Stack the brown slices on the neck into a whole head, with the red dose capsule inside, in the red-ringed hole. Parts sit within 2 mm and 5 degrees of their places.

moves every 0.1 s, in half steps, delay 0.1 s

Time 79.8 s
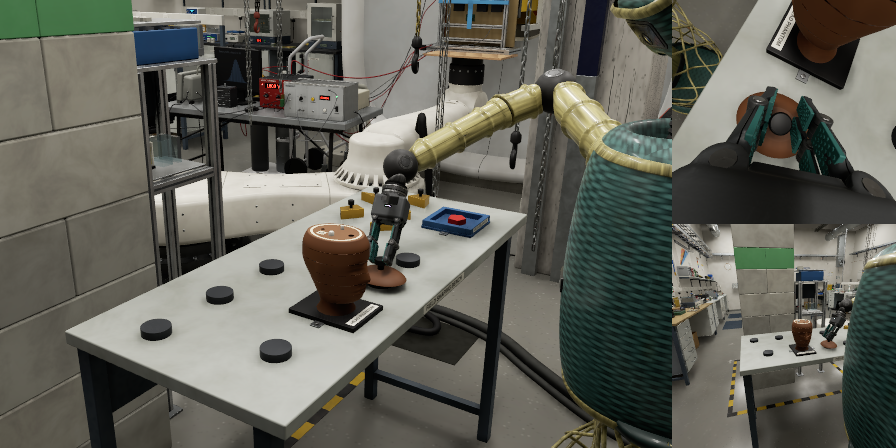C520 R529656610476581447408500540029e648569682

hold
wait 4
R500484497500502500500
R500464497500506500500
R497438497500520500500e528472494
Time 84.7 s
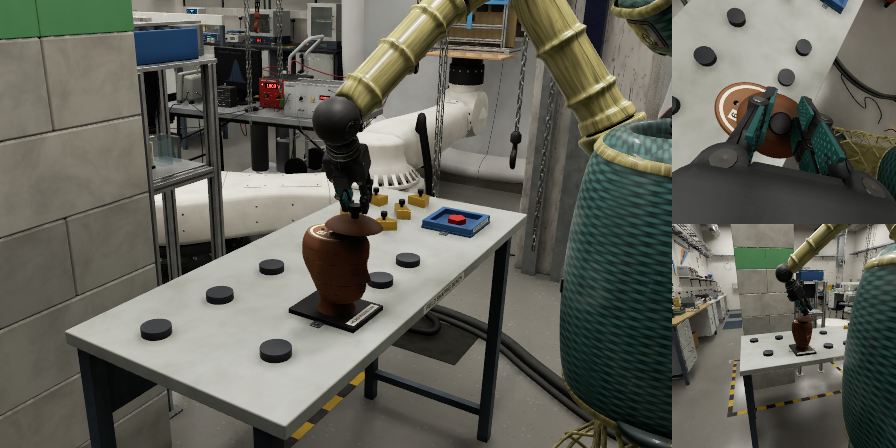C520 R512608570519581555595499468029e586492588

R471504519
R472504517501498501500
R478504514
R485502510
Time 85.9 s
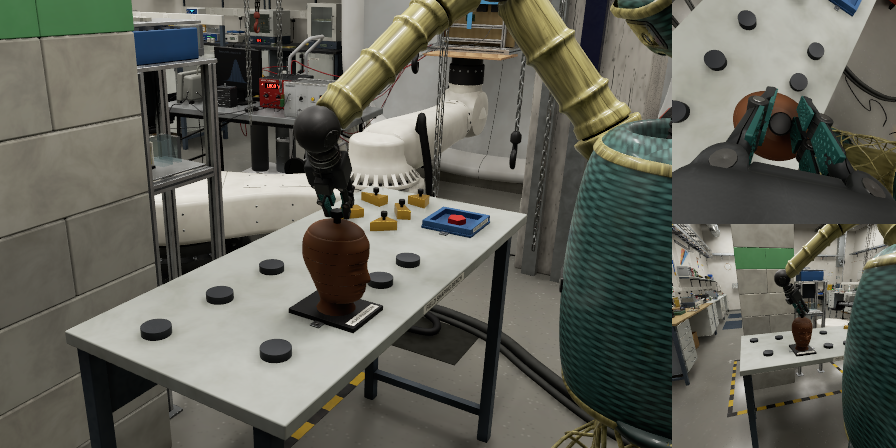C520 R503614576519581556595500469029e580497589

hold
R500500500500500500514
hold
hold
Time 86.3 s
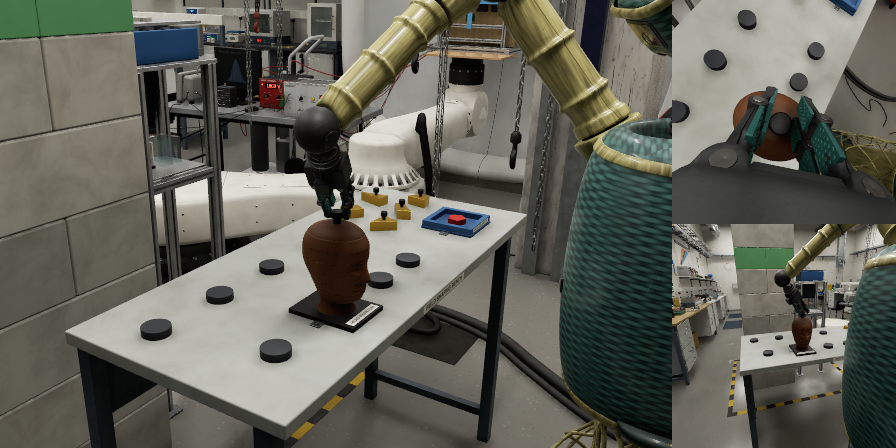C520 R503614576519581555595500469032e580497589

hold
hold
hold
R499484496500500500503
R497464489500500500526
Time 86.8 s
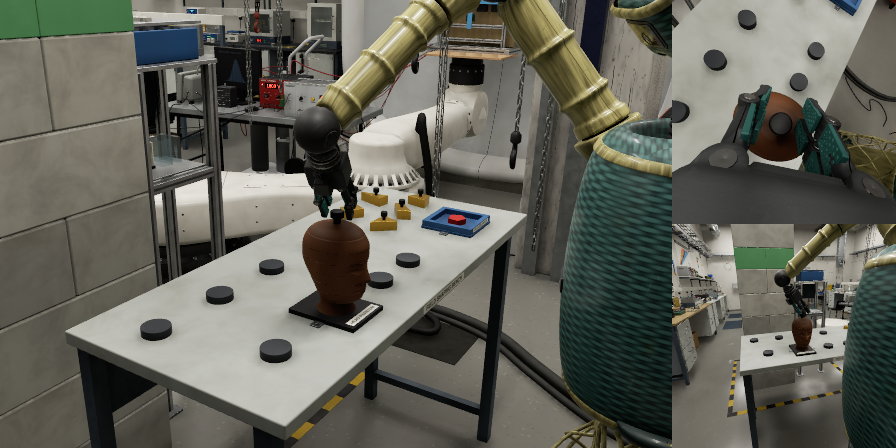C520 R503614576519581555595500468044e580497589

R493442473
R487428454500500500522
R478424437e504486465
R475430428e497490458
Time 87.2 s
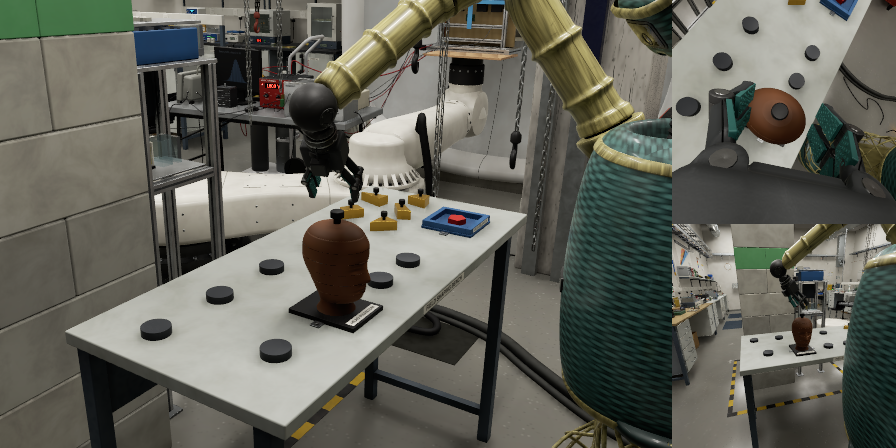C520 R501600569518581555595500469080e583494585

R479448435e492496459
R484464448
R490478468
R493488485
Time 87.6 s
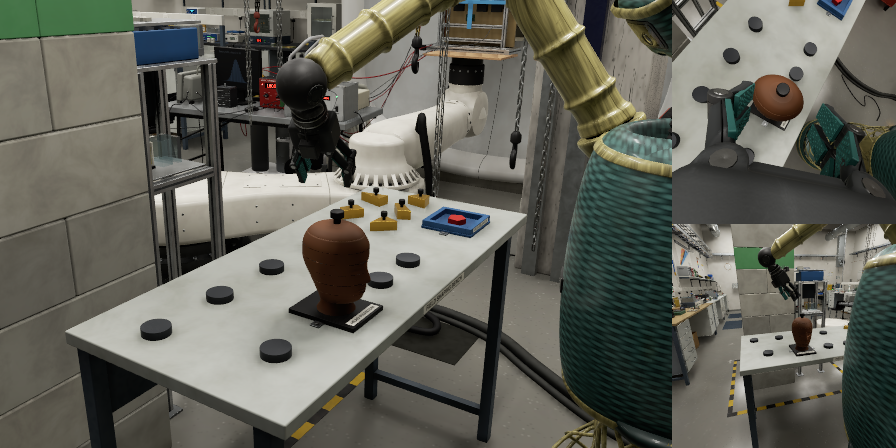C520 R497590556518581555595500469080e582492577

R497496494
hold
hold
hold
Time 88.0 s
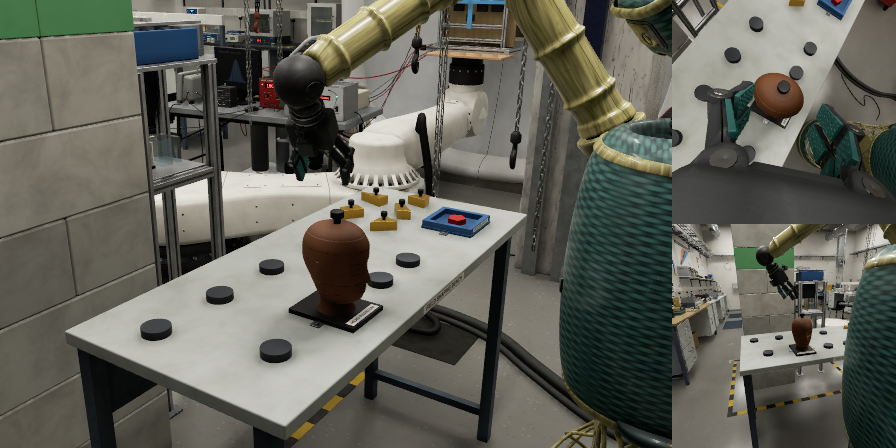C520 R496589555519581555595500469080e582492575

hold
hold
hold
hold
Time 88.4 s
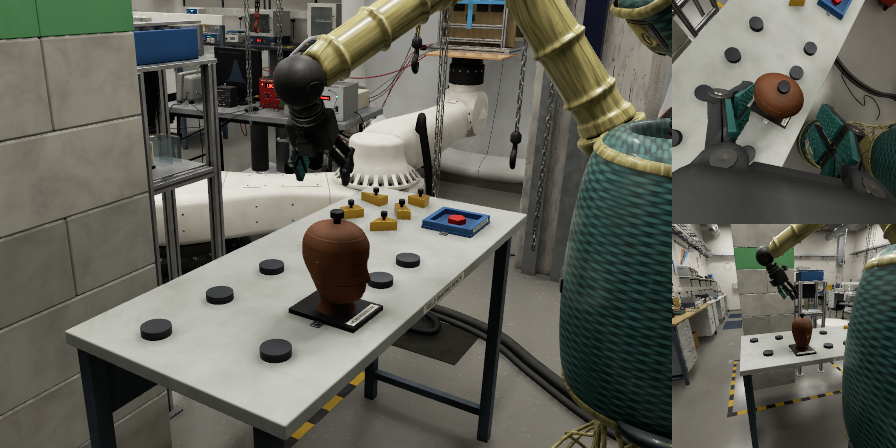C520 R496589555519581555595500469080e582492575

hold
hold
hold
hold
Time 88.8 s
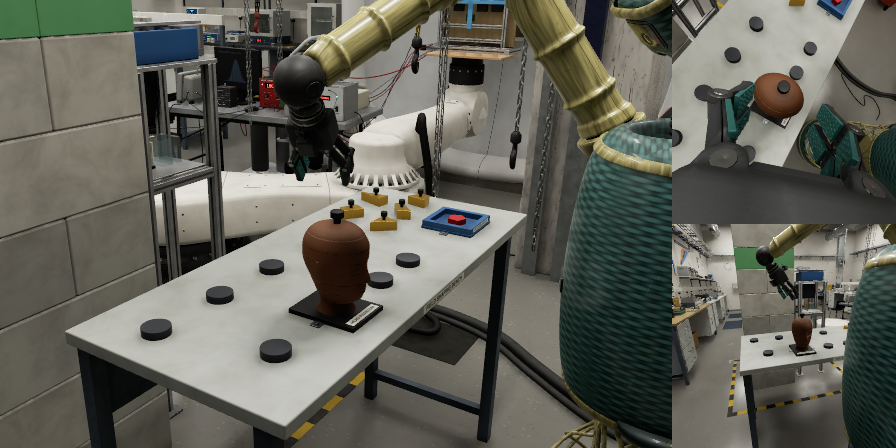C520 R496589555519581555595500469080e582492575

done
